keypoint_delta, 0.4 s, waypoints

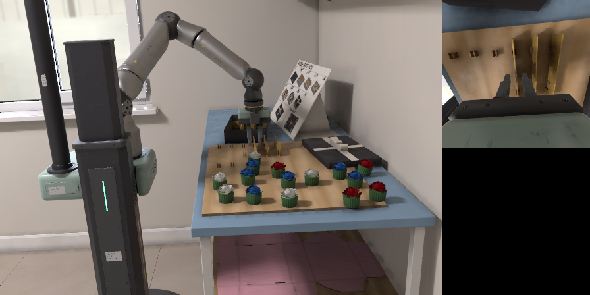R 97 434 1479, 0 100 1, 100 0 0, 25. Camera 475, -2 29 96, 100 6 0

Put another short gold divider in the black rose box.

R499505500528500499478499499
